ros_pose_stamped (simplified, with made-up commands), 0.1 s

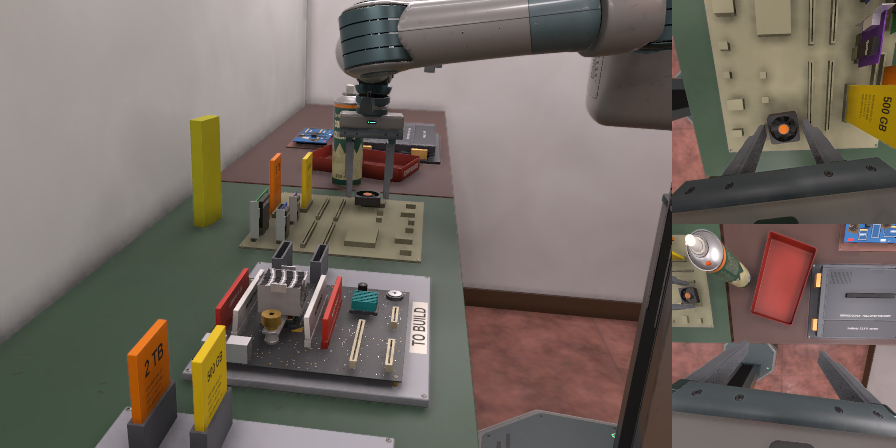R 475 -298 270, 0 0 -100, 0 -100 0, 128. L 547 62 33, 0 1 -100, 97 24 0, 66. Base. Camera 265 1342 411, 25 -91 -33, -96 -27 3
right_pose: {position: {x: 0.4747, y: -0.2979, z: 0.2699}, orientation: {x: -1.000, y: 0.000, z: 0.001, w: 0.001}}
right_gripper: {position: 0.1280}
left_pose: {position: {x: 0.5466, y: 0.0621, z: 0.0327}, orientation: {x: -0.615, y: -0.788, z: -0.003, w: 0.000}}
left_gripper: {position: 0.0663}
base: {forward: 0.0000, left: 0.0000, turn_left: 0.000}

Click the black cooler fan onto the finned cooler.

right_pose: {position: {x: 0.4747, y: -0.2978, z: 0.2699}, orientation: {x: -1.000, y: 0.000, z: 0.002, w: 0.000}}
left_pose: {position: {x: 0.5464, y: 0.0620, z: 0.0293}, orientation: {x: -0.615, y: -0.788, z: -0.003, w: 0.000}}
base: {forward: -0.0001, left: 0.0000, turn_left: 0.000}
